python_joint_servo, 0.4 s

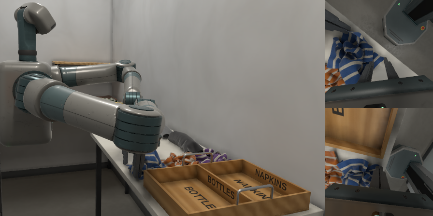R joints 79 65 -87 138 -93 76 -23, 409 -243 23, 0 24 -97, -100 -8 -2, 2. L joints 99 2 -106 111 93 -72 -26, 434 -92 16, 0 0 -100, -73 69 0, 38. Torso joints 605. Base. Camera 47 -1274 445, 40 90 -16, 92 -40 4
right.servo_j([1.387, 1.140, -1.512, 2.406, -1.627, 1.325, -0.403])
right.gripper.move(0.002)
left.servo_j([1.724, 0.038, -1.855, 1.937, 1.619, -1.260, -0.459])
left.gripper.move(0.038)
torso.move(0.605)
base.move(0.000, 0.000, 0.000)

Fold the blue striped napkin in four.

right.servo_j([1.387, 1.141, -1.512, 2.406, -1.628, 1.325, -0.402])
right.gripper.move(0.000)
left.servo_j([1.718, 0.035, -1.858, 1.933, 1.614, -1.259, -0.481])
left.gripper.move(0.035)
